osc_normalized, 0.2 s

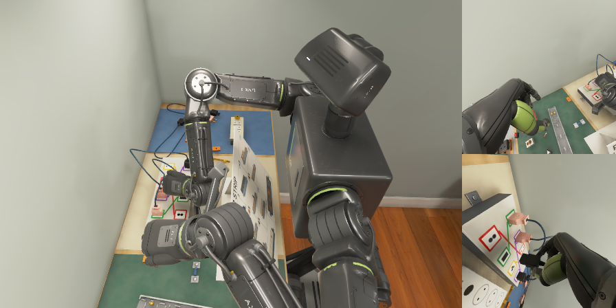R 440 -127 941, 0 -79 -62, 100 -1 2, 10, tips 16 30 123, 16 65 125, 6 45 63, -10 43 56, -22 42 51. L 368 248 1201, 1 -32 -95, -100 5 -3, 29, tips 15 -16 124, 15 -77 125, 6 -43 74, -10 -40 66, -22 -39 60. Base. Camera 246 577 1768, 2 -72 -70, -100 -4 1

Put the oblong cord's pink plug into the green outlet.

[0.000, -0.042, -0.128, 0.005, -0.004, -0.007, 1.00, 0.000, 0.000, 0.000, 0.000, 0.000, 0.000, 0.000, 0.000, 0.000, 0.000, 0.000, 0.000, 0.000, 0.000, 0.000, -0.005, 0.000, -0.001, 0.001, 0.001, -0.007, 0.39, 0.000, 0.000, 0.000, 0.000, 0.000, 0.000, 0.000, 0.000, 0.000, 0.000, 0.000, 0.000, 0.000, 0.000, 0.000, 0.000, 0.000, 0.000]
